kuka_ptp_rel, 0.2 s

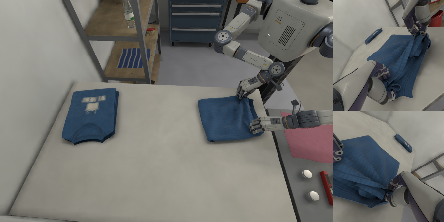R joints 73 -9 -98 102 41 -115 127, 396 121 847, 5 -2 -100, 93 -36 5, 2, tips 14 39 125, 21 55 126, 4 56 127, -13 48 122, -27 49 109. L joints 60 85 -85 116 95 -25 -21, 452 313 826, 7 -13 -99, -74 65 -14, 42, tips 15 -18 124, 21 -75 125, 4 -76 125, -13 -76 122, -28 -77 109. Torso joints 649. Base. Camera 1064 439 1641, -24 -48 -84, -88 48 -2

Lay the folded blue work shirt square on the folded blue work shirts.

R: GRIP(0.0)
L: PTP_REL {A1 -0.42, A2 -0.28, A3 -0.21, A4 -0.32, A5 -0.13, A6 0.54, A7 -0.21}
